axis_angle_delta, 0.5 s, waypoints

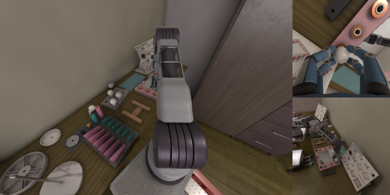R 837 -555 81, 0 0 -100, -81 58 0, 25, tips 19 -21 146, 18 20 146, -18 19 146, -18 -19 145. Base. Camera 296 132 571, 49 -50 -72, -71 -70 0

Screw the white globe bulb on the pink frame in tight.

position: 0.0 0.0 0.1; rotation: 0.00 0.00 1.00 13.3; gripper: 2.9; thumb: 0.0 -0.2 0.0; index: 0.0 0.2 0.0; middle: 0.0 0.2 0.0; ring: 0.0 -0.1 0.0
base: 0.0 0.0 0.0
